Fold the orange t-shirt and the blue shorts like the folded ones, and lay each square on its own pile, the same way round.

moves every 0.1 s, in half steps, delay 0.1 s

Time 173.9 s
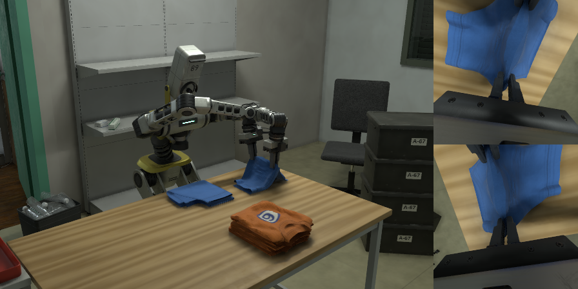C517 R541671743515597482423500436007e466604732 L561672719496600504577500564012e542627785

R500456500e500458500 L500456500e500458500
R500458500e500458500 L500458500e500458500
R500460500e500460500 L500460500e500460500
R500462500e500460500 L500460500e500460500
R500460500e500460500 L500460500e500458500
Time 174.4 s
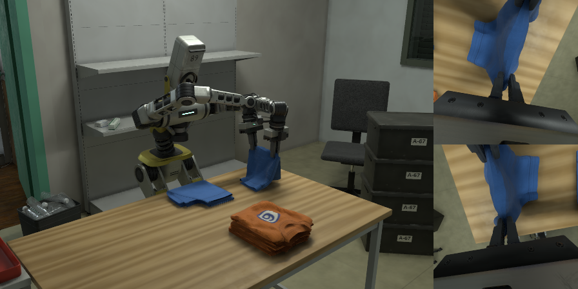C517 R541660743515597483423500436007e466593732 L561660719496600504577500564012e542616785

R500460500e500460500 L500460500e500460500
R500460500e500460500 L500460500e500460500
R500460500e500460500 L500460500e500460500
R500460500e500460500 L500460500e500460500
R500462500e500460500 L500462500e500460500
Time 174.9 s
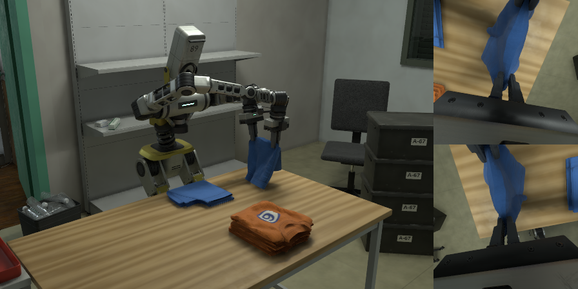C517 R541649743515597483423500436007e466582732 L562649719496600504577500564012e542605785

R500462500e500460500 L500462500e500460500
R500460500e500460500 L500458500e500460500
R500458500e500460500 L500458500e500460500
R500460500e500460500 L500462500e501460502
R500470500e502462499 L500470500e503464503
